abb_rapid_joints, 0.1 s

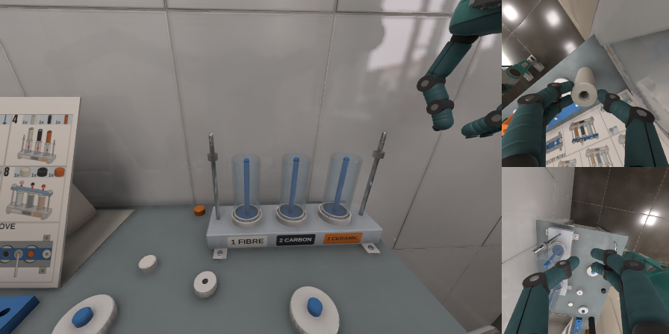R joints 94 80 -73 115 -76 90 44, 402 -262 1044, 0 -1 -100, -98 -21 0, 16, tips 0 -17 145, 12 16 147, -12 16 147. L joints 60 115 -81 95 -68 63 40, 289 621 936, 0 0 -100, 64 77 0, 32, tips 0 25 145, 12 -24 146, -12 -24 146. Torso joints 484. Base. Camera 201 -4 1076, 92 -4 -39, -5 -100 0
T_ROB_R: MoveAbsJ [94.1,79.9,-72.9,115.1,-76.0,89.6,43.7], vmax, fine, tool0;
T_ROB_R: g_MoveTo 16.2;
T_ROB_R: Set_thumb [0.0,-17.5,145.2];
T_ROB_R: Set_index [11.5,16.0,147.1];
T_ROB_R: Set_middle [-11.5,15.7,146.6];
T_ROB_L: MoveAbsJ [60.5,115.1,-81.3,94.8,-68.4,63.4,40.3], vmax, fine, tool0;
T_ROB_L: g_MoveTo 31.6;
T_ROB_L: Set_thumb [0.0,24.7,145.1];
T_ROB_L: Set_index [11.5,-23.7,146.5];
T_ROB_L: Set_middle [-11.5,-24.4,146.3];
Set_torso [483.8];
Set_base [0.0,0.0,0.0];

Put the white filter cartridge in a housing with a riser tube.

T_ROB_R: MoveAbsJ [94.1,79.9,-72.9,115.0,-76.0,89.6,43.6], vmax, fine, tool0;
T_ROB_R: g_MoveTo 15.9;
T_ROB_R: Set_thumb [0.0,-17.4,145.5];
T_ROB_R: Set_index [11.5,15.8,147.1];
T_ROB_R: Set_middle [-11.5,15.1,146.4];
T_ROB_L: MoveAbsJ [62.6,115.6,-76.4,101.5,-70.7,67.9,47.5], vmax, fine, tool0;
T_ROB_L: g_MoveTo 17.1;
T_ROB_L: Set_thumb [0.0,14.9,142.5];
T_ROB_L: Set_index [11.5,-16.5,144.9];
T_ROB_L: Set_middle [-11.5,-15.8,144.3];
